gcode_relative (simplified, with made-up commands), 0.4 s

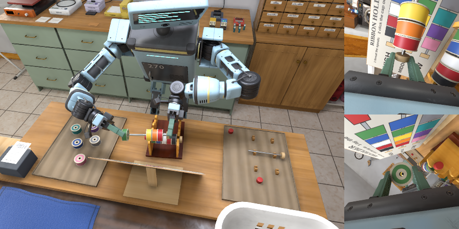R 625 -77 206, 27 92 -29, -57 -10 -82, 49. L 590 117 204, 92 -1 -40, -40 -7 -91, 30. Base. Camera 1169 232 955, -67 -12 -73, -18 98 0

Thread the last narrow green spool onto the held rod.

T1 G91 G1 X0.0 Y0.0 Z0.0 A0.0 B0.0 C0.0 S38.6
T2 G91 G1 X-0.4 Y-5.3 Z0.6 A0.0 B0.0 C0.0 S0.1
